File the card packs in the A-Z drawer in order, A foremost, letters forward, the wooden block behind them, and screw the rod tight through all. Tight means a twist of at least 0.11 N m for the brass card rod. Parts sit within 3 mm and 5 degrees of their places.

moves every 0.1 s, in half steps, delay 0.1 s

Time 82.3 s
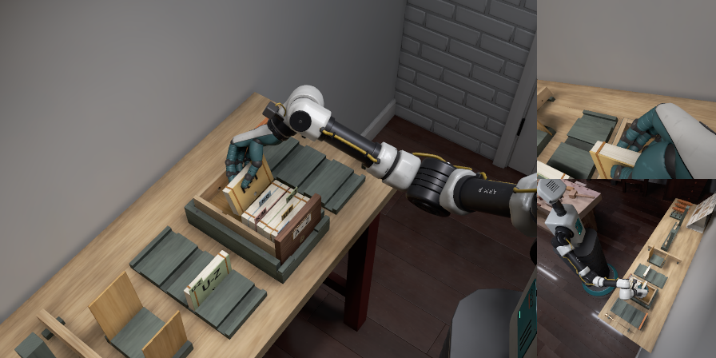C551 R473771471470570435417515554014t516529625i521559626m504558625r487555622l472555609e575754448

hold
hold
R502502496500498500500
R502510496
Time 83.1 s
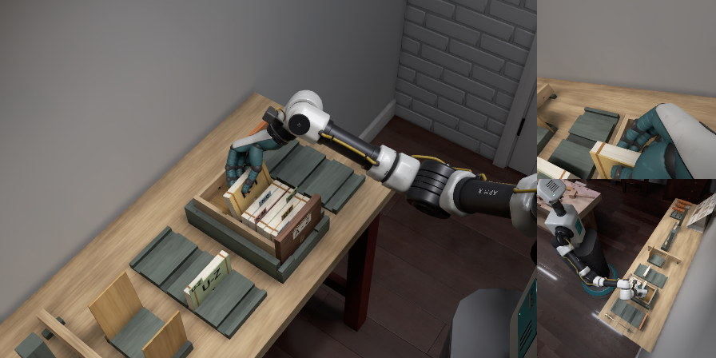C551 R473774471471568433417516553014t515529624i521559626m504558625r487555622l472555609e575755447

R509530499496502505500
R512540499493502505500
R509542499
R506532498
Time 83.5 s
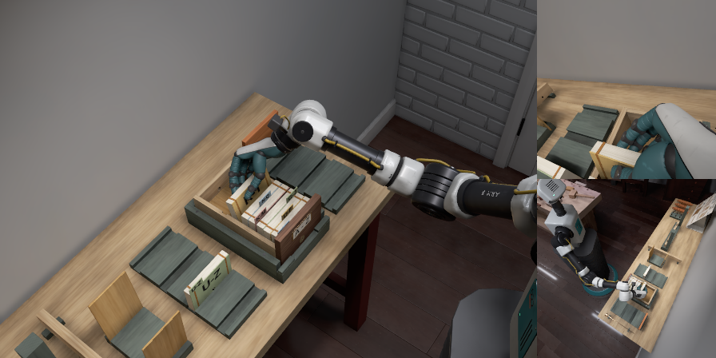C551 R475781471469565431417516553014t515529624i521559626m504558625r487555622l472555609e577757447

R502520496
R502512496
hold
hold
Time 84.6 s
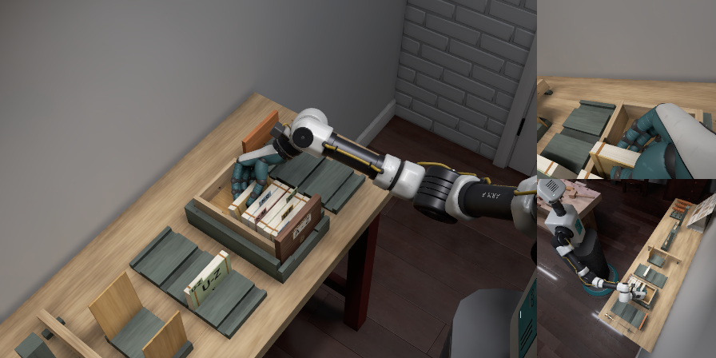C551 R475785471468565431417516553017t515527625i521560626m504558626r487555622l472555609e578758446

R499484498t500496499i500508499m500509499r499514501l500512500
R497474499m500508500r500512499
R502470496t500499500i500504500m500505500r501507499l500508500
R509474492t500502500i500501500r501501499
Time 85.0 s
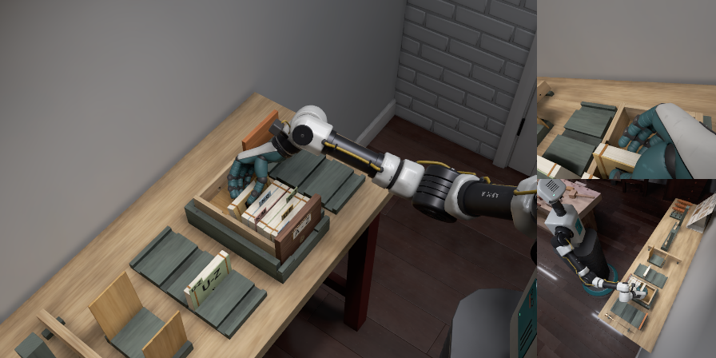C551 R475782471468565431417516553029t515523624i521567625m504567625r487568622l472567609e578758446

R512478489t500503500
R514474488501500502500i500499500
R508450490504500502500
R500430486508500504500
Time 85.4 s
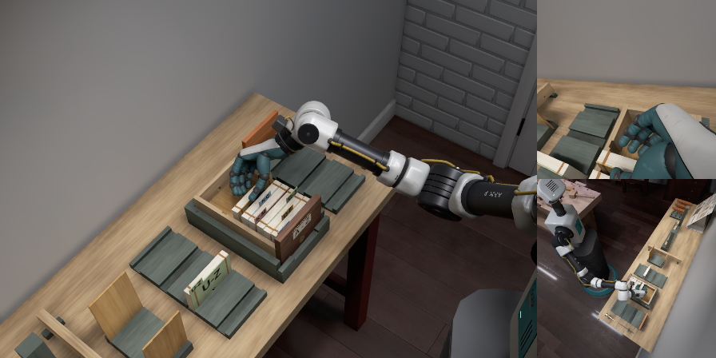C551 R476778469468566432417515553026t515526624i521567625m504567625r487568622l472569609e580758447

R484432463510500508500
R469456434510500508500
R455486410510502508500
R447506398512502506500
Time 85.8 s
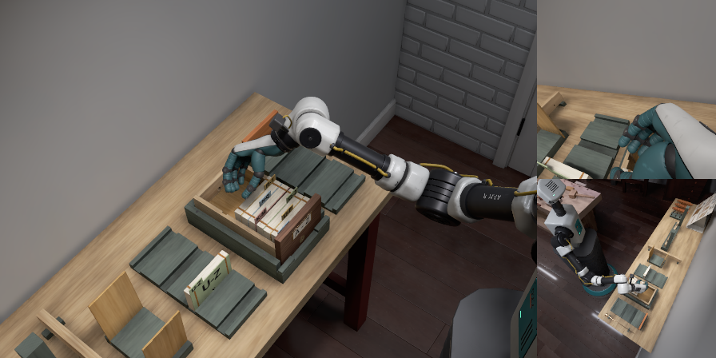C551 R472768461465568436416508554026t515526624i521567625m504567625r487568622l472569609e579760445

R444522391512500506500
R446532394510500508500
R447538395511502509500
R449540402513502508500
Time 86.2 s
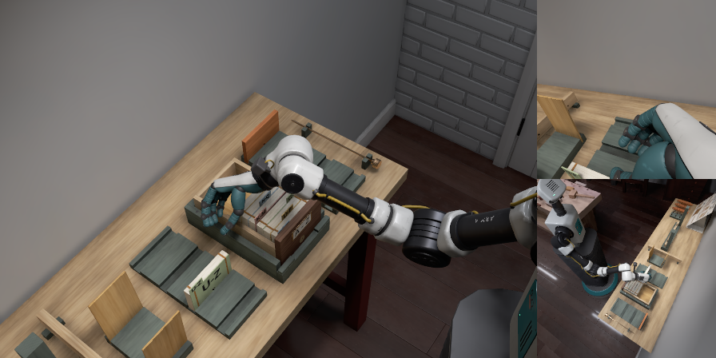C551 R461773441461571441417500555026t515526624i521567625m504567625r487568622l472569609e570767426

R457536413512500506500
R465528432508500504500
R482516459
hold
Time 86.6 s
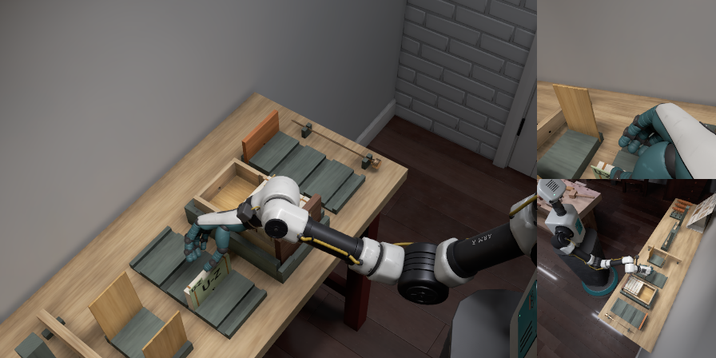C551 R453781426458573446417493555026t515526624i521567625m504567625r487568622l472569609e565770408

R501496497
hold
hold
hold
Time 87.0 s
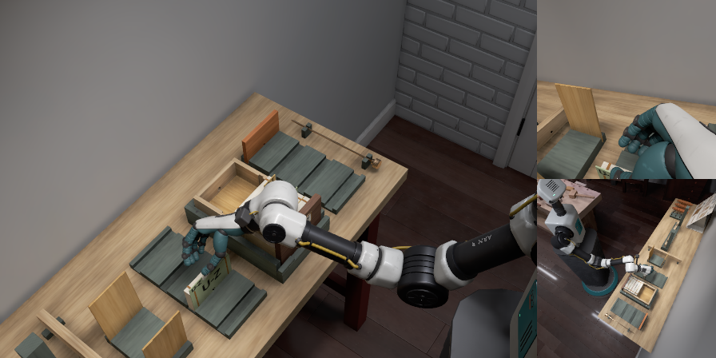C551 R452781425458573447417493556026t515526624i521567625m504567625r487568622l472569609e564770406

R502526496t500496500i500504500m500504500r500504500l500505500
R501556497
R503574498t500497500
R502562499
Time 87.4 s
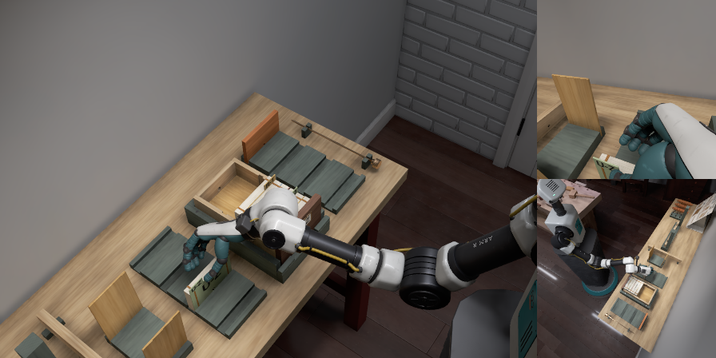C551 R452788425458573446417493555033t515523624i521570625m504571625r487571622l472573609e565771406

R502538499
R501514497
hold
hold
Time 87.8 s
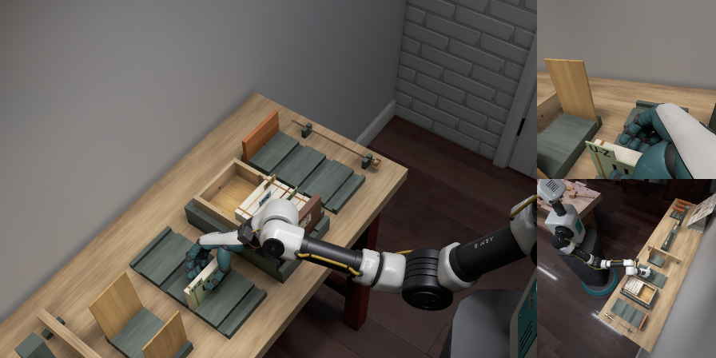C551 R452796425458573446417493556033t515523624i521571625m504571625r487572622l472574609e567772406

hold
hold
hold
R501494497
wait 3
Rt500505500i500495500m500495500r500495500l500494500
hold
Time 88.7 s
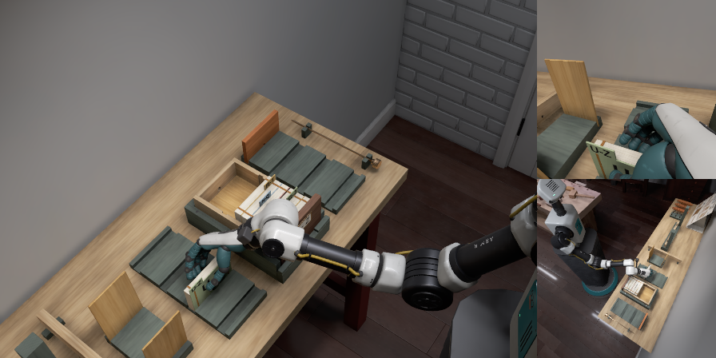C551 R452795425458573447417493556033t515523624i521570625m504571625r487572622l472573609e567772406

Rt500505500i500495500m500495500r500495500l500495500
Rt500504500i500495500m500495500r500495500l500495500
Rt500504500i500495500m500495500r500495500l500495500
Rt500504500i500495500m500495500r500495500l501495500
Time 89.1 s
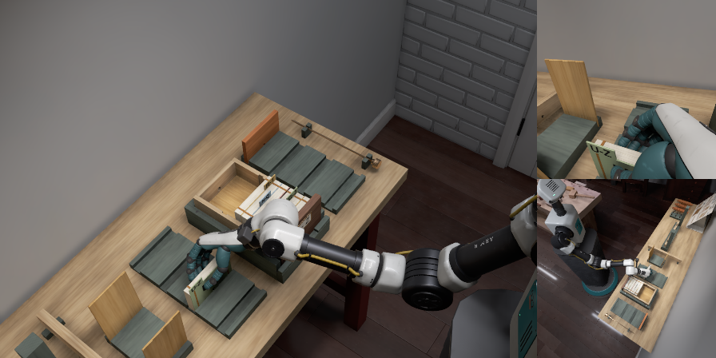C551 R452795425458573447417493556022t515528624i521564625m504565625r487565622l472567609e567772406

Rt500499500i500499500m500495500r500495500l501495500
R502496499m500495500r500495500l500496500
Rt500503499i500498499m501500499r500495500l500495500
Rt501515496i500493498m501498498r500496500
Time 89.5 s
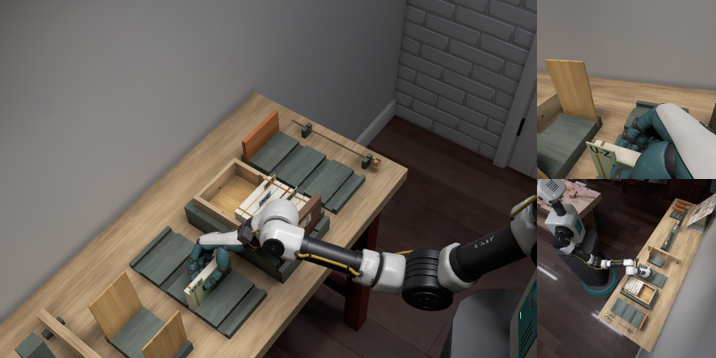C551 R452795425458573447417493556018t515527625i521562626m503559626r487559622l473560609e567772406

Rt502525492i500488496m501496498r500498500
Rt503530489i499485495m500493498r501495498
R501494497t502528489i499484494m500493497r501494497
R501482497
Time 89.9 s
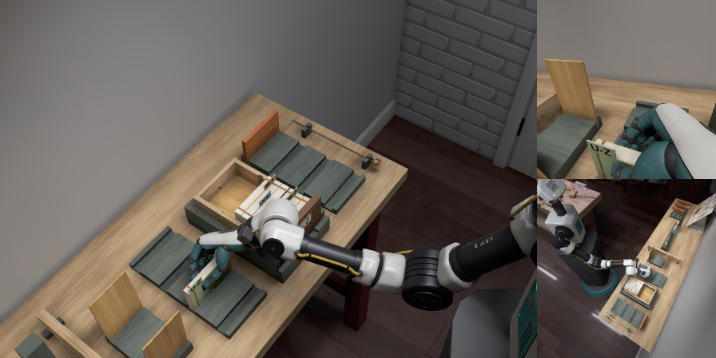C551 R452795425458573447417493556015t516531624i521561625m504560625r487557622l473557609e567772406

R501464497
R499436503499500498500
R496414508497500495500
R491396516496500491500
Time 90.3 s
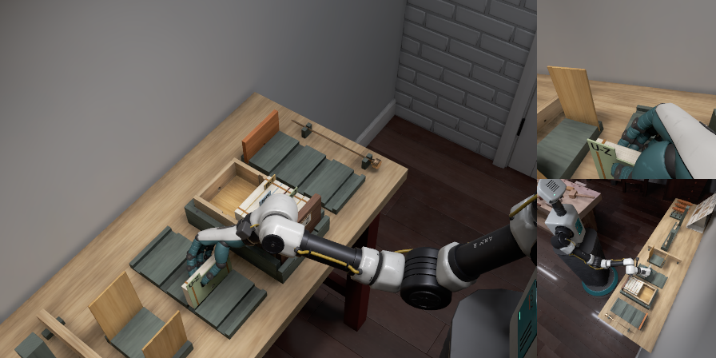C551 R452790425458573446417493556014t516531624i521561625m504559625r487557622l473557609e566771406

R488390521495500489500
R480406538495500489500
R474432557495500489500
R468466580495500489500
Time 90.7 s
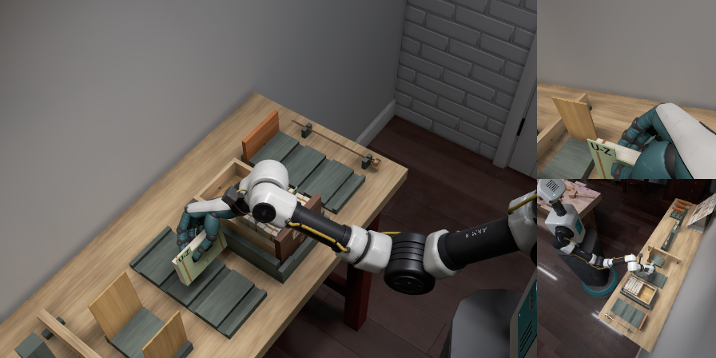C551 R449771430463574444417501556014t516531624i521561625m504559625r487557622l473557609e557763412

R477492594496500491500
R508506599496500491500
R542504595497500492500
R566502585495498493500
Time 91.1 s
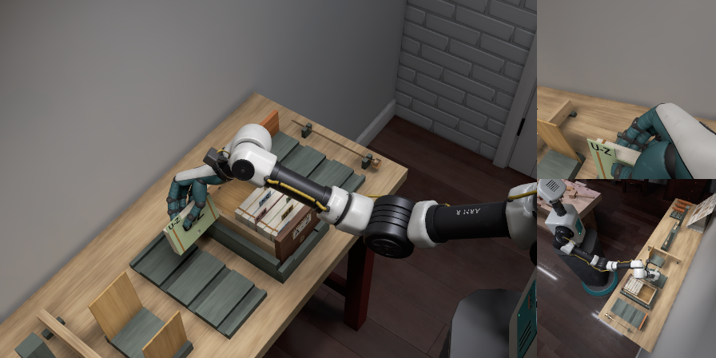C551 R445768447468574441417509555014t516531624i521561625m504559625r487557622l473557609e550750425

R577502580497498495500
R579504579498498494500
R574504575498500494500t500526490i499483494r501495498
R564504561
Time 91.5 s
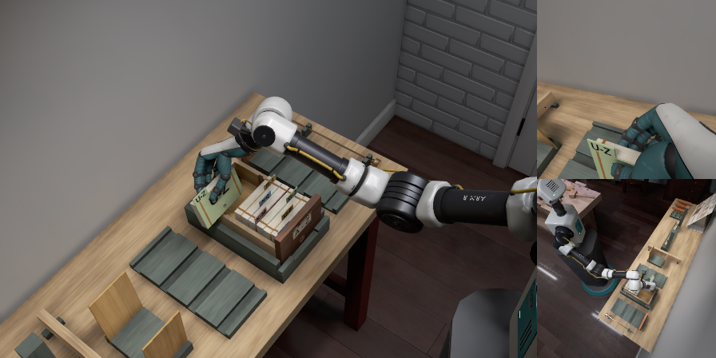C551 R459769465472574439417513554014t516531624i521561625m504559625r487557622l473557609e559750438

R551504542
R531500520499498498500
R513498505
hold
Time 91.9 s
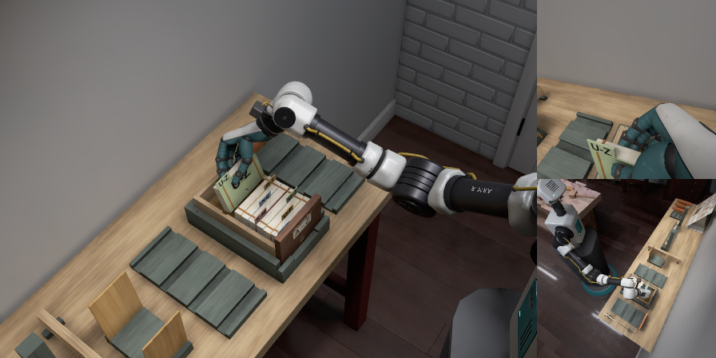C551 R469771475474574438417516554014t516531624i521561626m504559625r488557622l473557609e567751446

hold
hold
R504504495501500502500
R505512494502498503500
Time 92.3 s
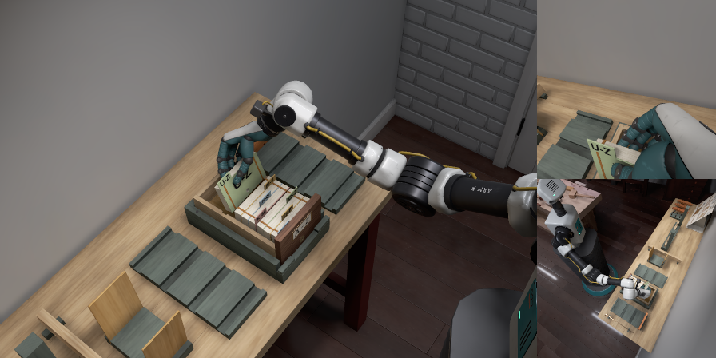C551 R469771475474574438417516554014t516531624i521561626m504559625r488557622l473557609e567750446

R504514492
R500506493
R501508494498500504500
R505514497496502505500
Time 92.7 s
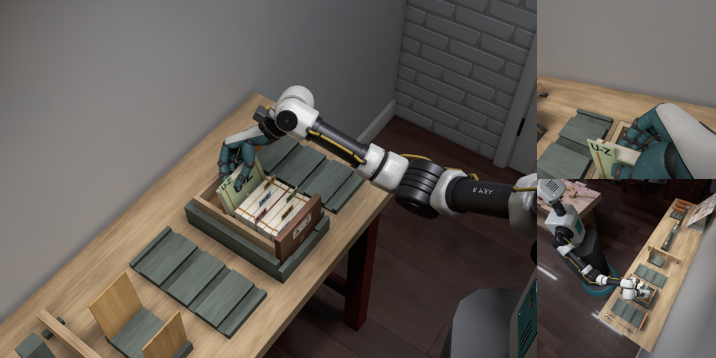C551 R470774474474574438416515553014t516531624i521561626m504559625r488557622l473557609e568752445

R510530500495502503500
R512540499495502503500
R511542498497502502500
R505534497
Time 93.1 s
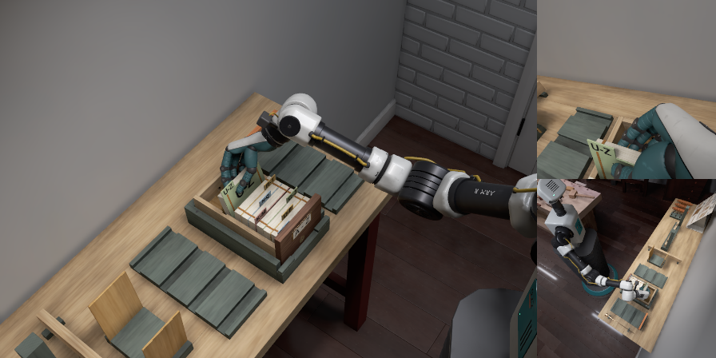C551 R471779474471571436417514553014t516531624i521561626m504559625r488557622l473557609e571754445

R502520496
R502512496
hold
hold
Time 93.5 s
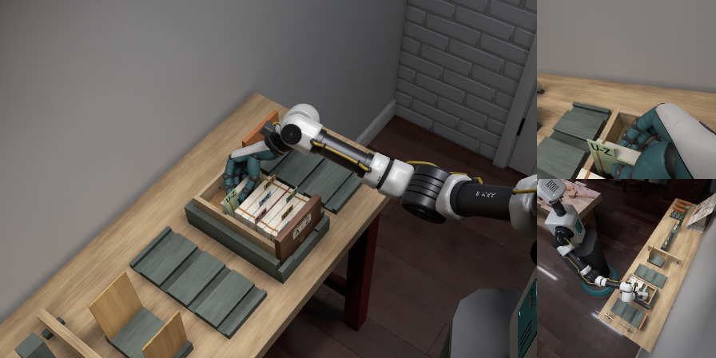C551 R471785474470571436417514554014t516531624i521561626m504559625r488557622l473557609e572755445

R502498496t499520493i500487495m500495498r500496498
Rt500507498i500495498m500498499r500499500
Rt500499500i500501500m500501500r500501500l500501500
Rt500497500i500504500m500504500r500503500l500504500
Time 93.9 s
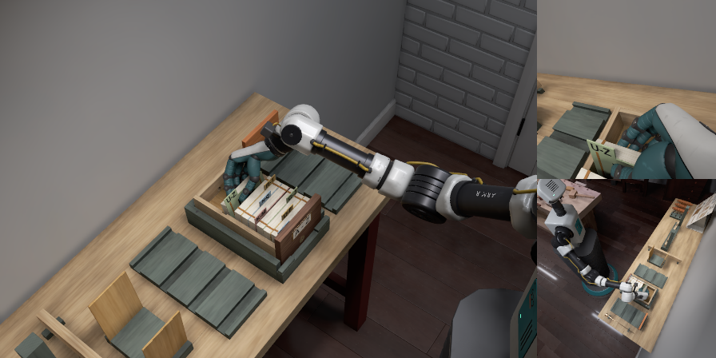C551 R471785474470571436417514554016t516530624i521561625m504560625r487557622l473557609e572755444

Rt500496500i500505500m500505500r500505500l500506500
Rt499496500i500505500m500506500r500510500l500508500
Ri500503500r500508500l500509500
Rt498498500i500501500
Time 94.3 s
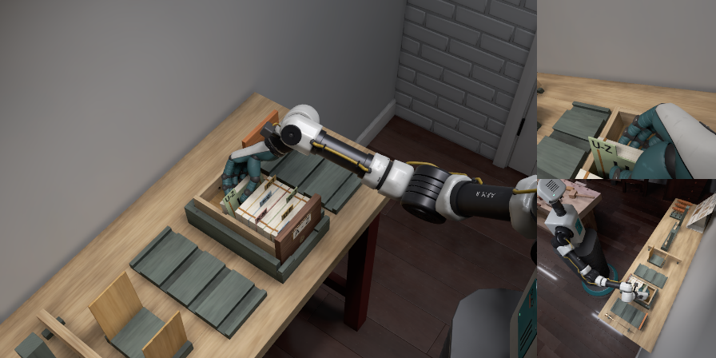C551 R471786474470571436417514554025t516526624i521567625m504566625r487565622l472564609e572755444

Ri500499500r500501500
Rt498499500
R503494498
R502484499
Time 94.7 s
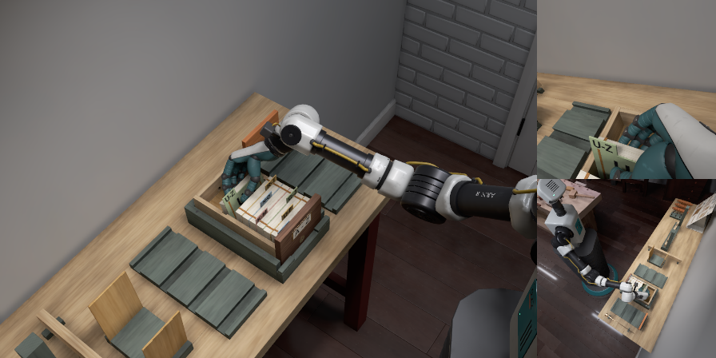C551 R471786474470571436417514554026t516526624i521567625m504567625r487568622l472569609e572755444

R500472500
R502468496t499500500
R507474493t500501500
R512478489t501501500
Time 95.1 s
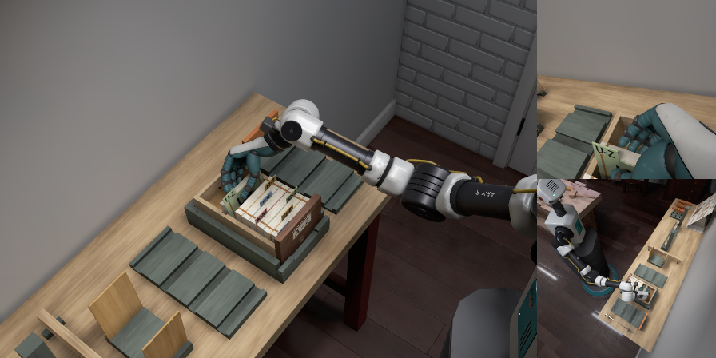C551 R471781473470571436417514554026t514526624i521567625m504567625r487568622l472569609e572755445

R512474489499500503500
R509460492503496508500
R508446497506492515500
R504442509508490522500
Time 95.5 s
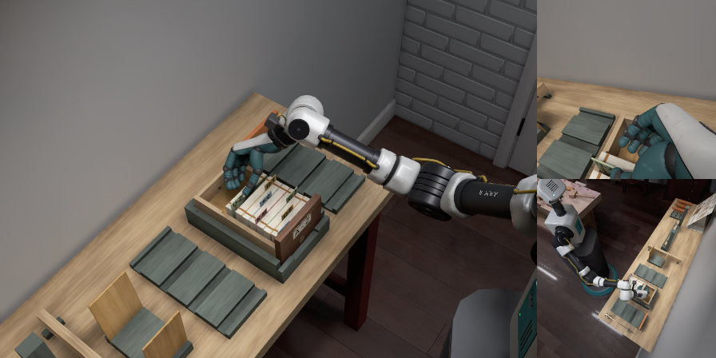C551 R473776472469571436416510553026t515526624i521567625m504567625r487567622l472569609e575756446

R503450522507490524500
R502470528508492522500
R502486530507494517500
R503496518502496511500
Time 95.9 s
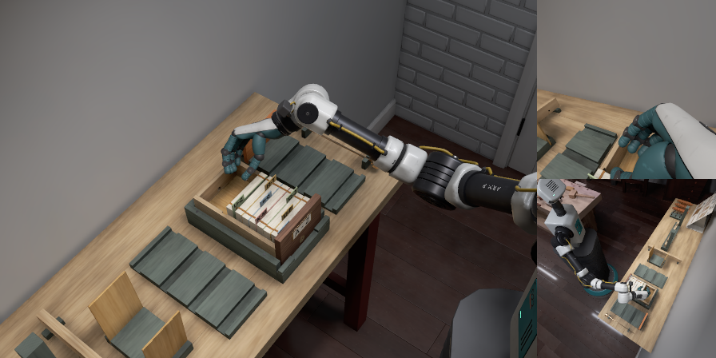C551 R473768477463569438412495547026t515526624i521567625m504567625r487567622l472569609e578753451

R502496506501498504500
hold
hold
hold
hold
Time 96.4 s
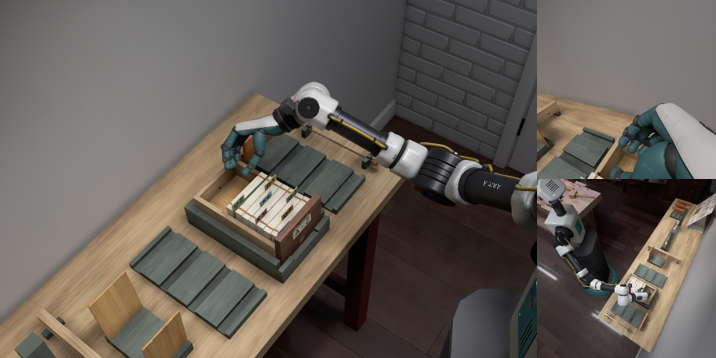C551 R473768479461568438412492546026t515526624i521567625m504567625r487567622l472569609e579752452

hold
R502498496
hold
hold
R502496496
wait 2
B502497498
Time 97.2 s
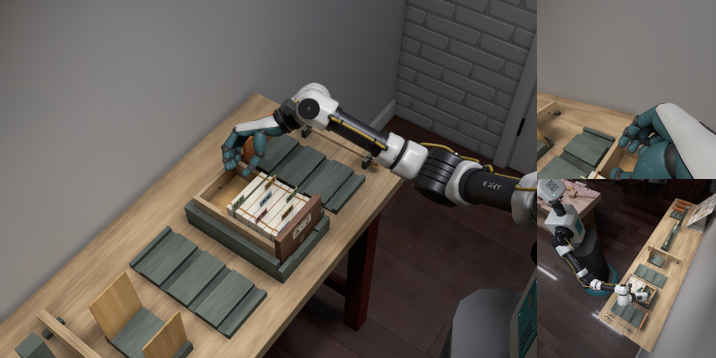C551 R473769479461568438412492546026t515526624i521567625m504567625r487567622l472569609e579752452

B506487494
B512472488
B517460483
B521451479
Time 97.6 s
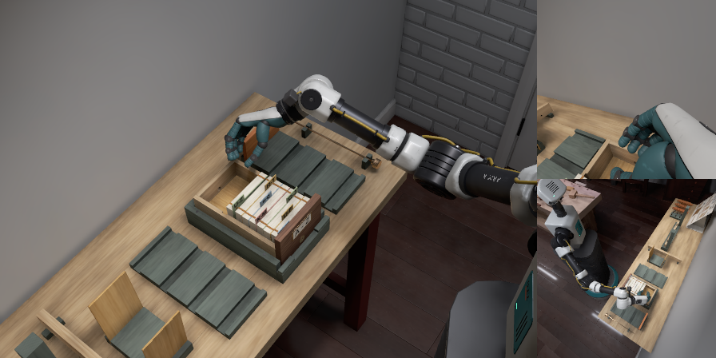C551 R475768488460568439413492548026t515526624i521567625m504567625r487567622l472569609e579752459

B522447477
B522449478
B519455481
B514466485
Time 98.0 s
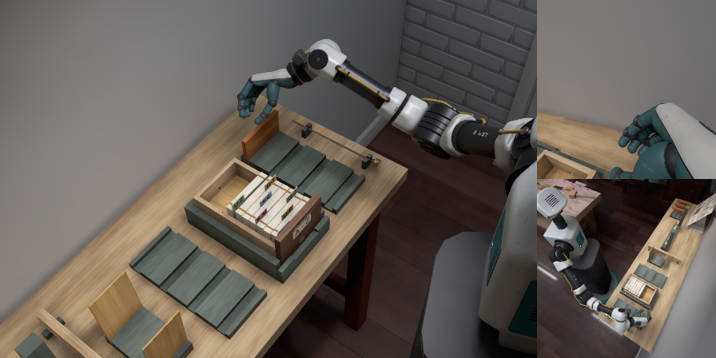C551 R481769523456568441416492554026t515526624i521567625m504567625r487567622l472569609e583752483

B508480491
hold
hold
hold
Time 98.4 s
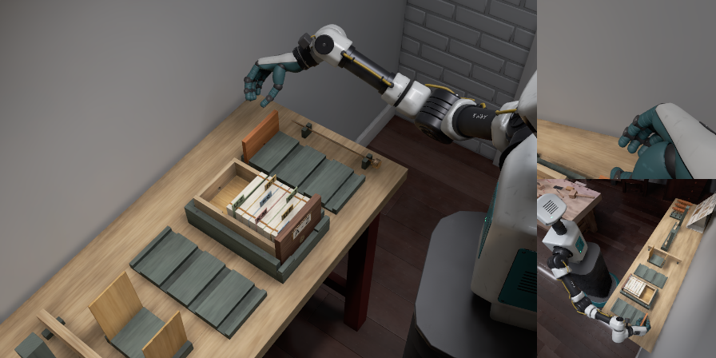C551 R483769533455568442417492556026t515526624i521567625m504567625r487567622l472569609e586753494

hold
hold
hold
hold
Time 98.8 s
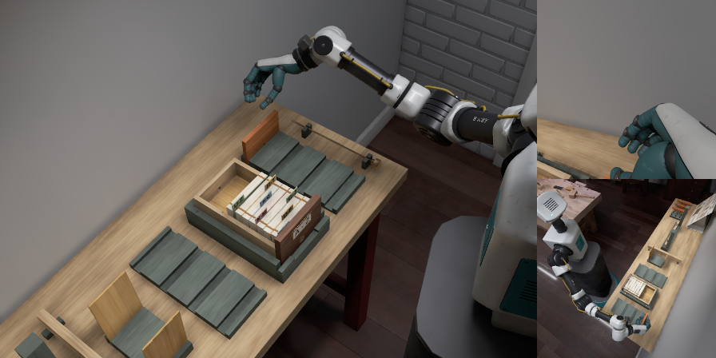C551 R483769532455568442417492556026t515526624i521567625m504567625r487567622l472569609e585752493

hold
hold
hold
hold
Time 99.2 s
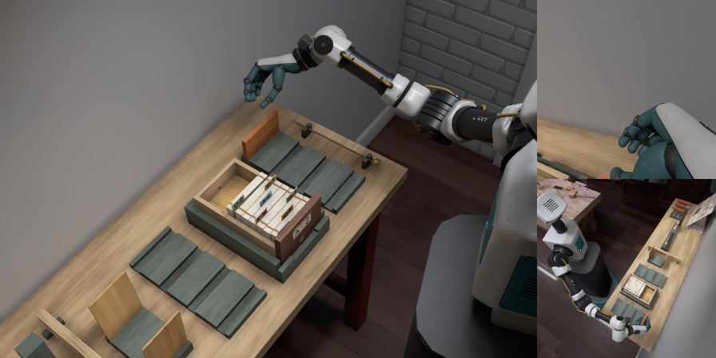C551 R483769532455568443417492556026t515526624i521567625m504567625r487567622l472569609e586752494

R502532503i500501500m500501500r500501500l500501500
R505566507
R505588504
R503586501
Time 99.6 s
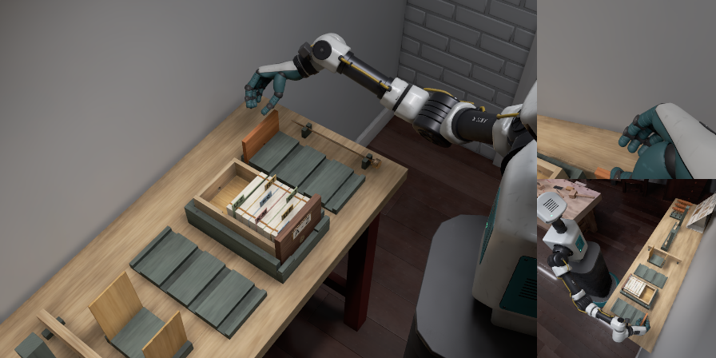C551 R484777533455568442417492556027t515526624i521567625m504568625r487568622l472570609e585753493

R502576499
R501564497
R502538496
R502514496
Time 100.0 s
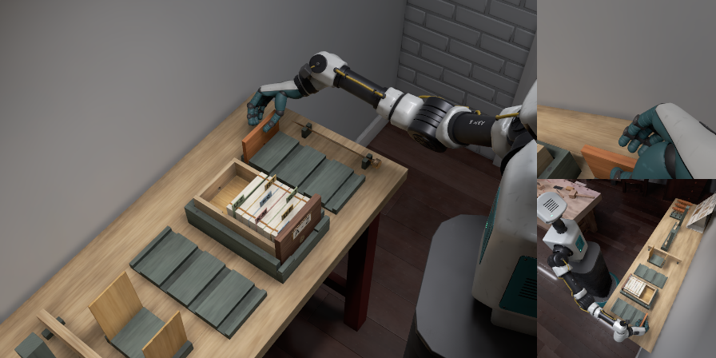C551 R484792533455568442417492556027t515526624i521568625m504568625r487568622l472570609e582754491

hold
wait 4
R501494497
hold
hold
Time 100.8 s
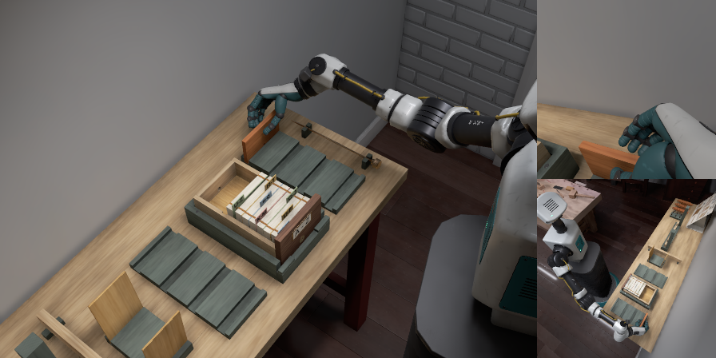C551 R483793533455568442417492556027t515526624i521568625m504568625r487568622l472570609e581754490

hold
Rt500505500i500495500m500495500r500494500l500495500
hold
Ri500494500m500495500r500494500l500495500
Rt500504500i500494500m500495500r500494500l500495500
Ri500494500m500495500r500494500l500495500
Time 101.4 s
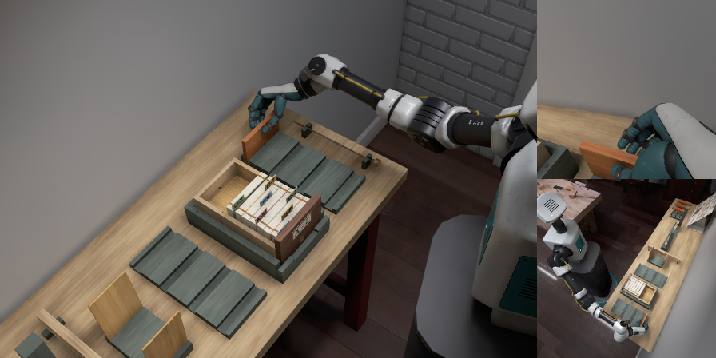C551 R483793533455568442417492556017t515531624i521562626m504563625r487563622l472565609e581754490

Rt500504500i500494500m500495500r500494500l500495500
Rt500499500i500497500m500495500r500494500l500495500
Ri500499499m500495500r500494500l500495500
Ri500500499m500495500l500495500
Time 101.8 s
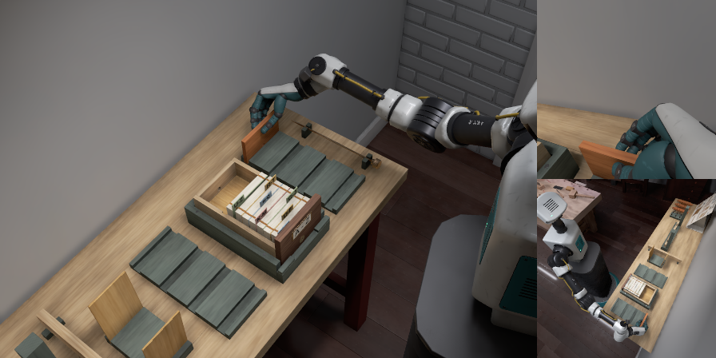C551 R483793533455568442417492556010t515532625i521557626m504557625r487555622l472559609e581754490

Rt500503500i500498500m500499500r500497499l500495500
Rt500511497i500494499m500500499
Rt501518494i499490497m500498498r501497499
Rt502522492i499489495m501495497
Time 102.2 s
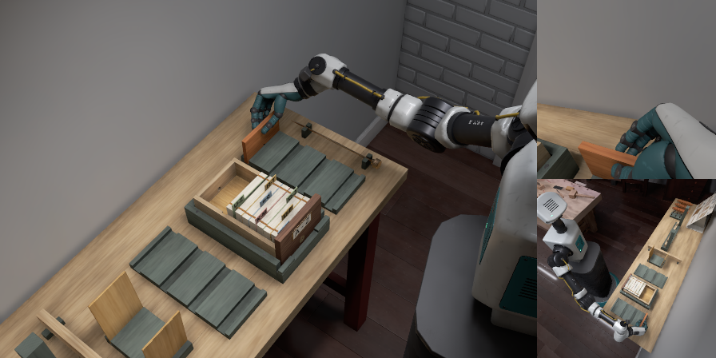C551 R483793534455568442417492556009t515531625i521556626m504555625r487552622l472553609e581754490

Rr501496498
R502488496i499488495l501499500
R502474496t501520493
R500448493498502497500
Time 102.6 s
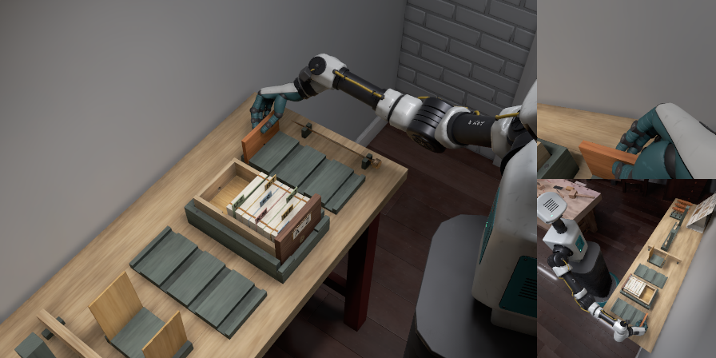C551 R483793533455568442417492556007t516533624i521556625m505555625r487552622l472552609e581754490

R496422488495502493500
R492398481494500492500
R489388476494500492500
R483396458493500490500
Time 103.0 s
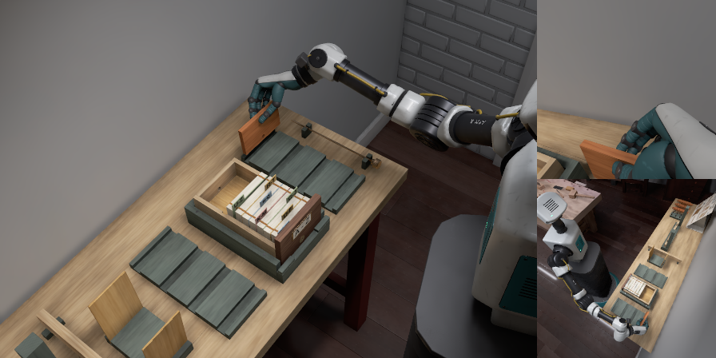C551 R483780532457568441418496556007t516533624i520556625m505554625r488551622l473551609e583754491

R481418433492498488500
R475450408493498490500
R475480393493498493500
R474502384493498493500
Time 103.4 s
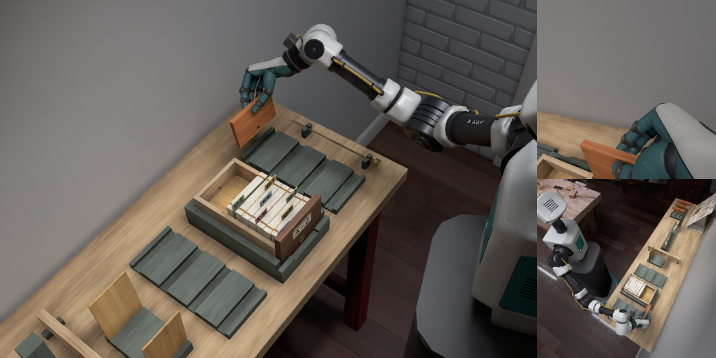C551 R479764521462568438417504556007t516533624i520556625m505554625r488551622l473551609e580754489

R475510383493496493500
R474510384494496495500
R474512389494496495500
R475510401495498496500
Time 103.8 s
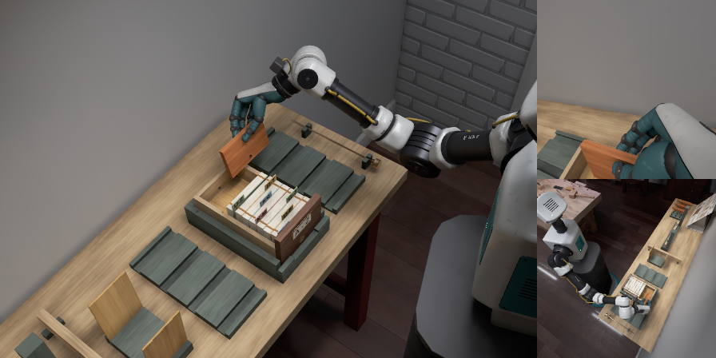C551 R474766498466567434417511554007t516533624i520556625m505554625r488551622l473551609e575762477

R476508419
R482506446499500498500
R491502472
hold
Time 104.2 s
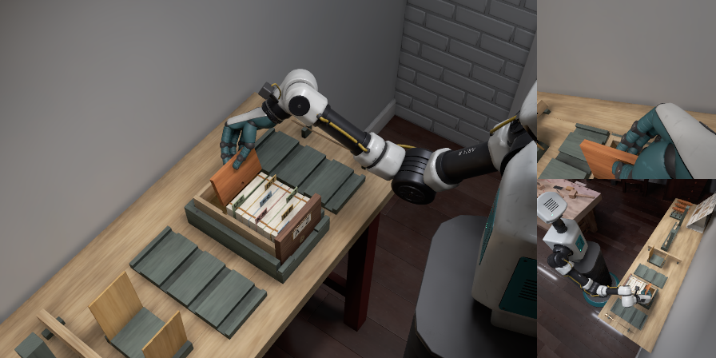C551 R469768482468566432417514554007t516533624i520556625m505554625r488551622l473551609e570767465

hold
hold
hold
hold
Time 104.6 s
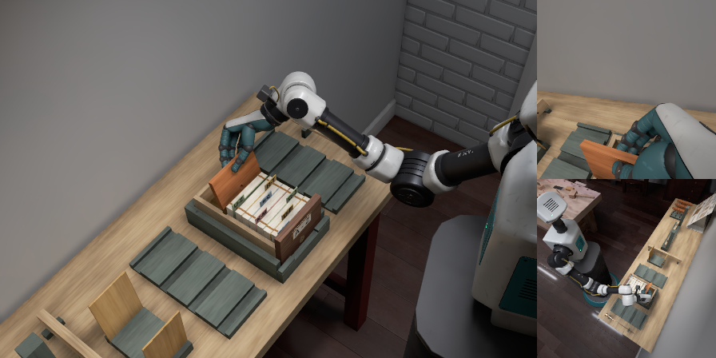C551 R469769481468566432417514553007t516533624i520556625m505554625r488551622l473551609e569767464

R504500492502498499500
R509504489
R509506489502498499500
R505506494t500520493i500487495m500495498r500498499
hold
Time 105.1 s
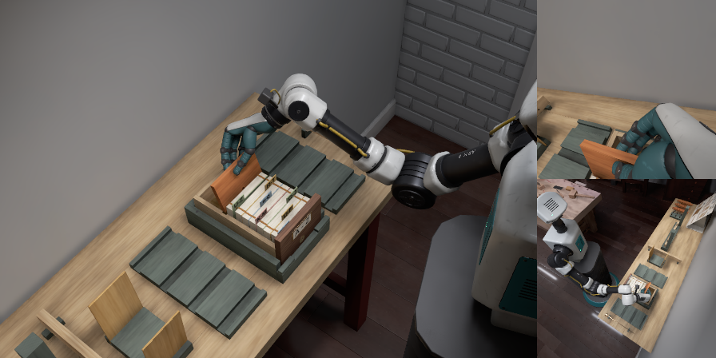C551 R470770480469567432416514553007t516533624i520556625m505554625r488551622l473551609e570768463

R501502497
R499498496500502500500
R497498495500504500500
hold
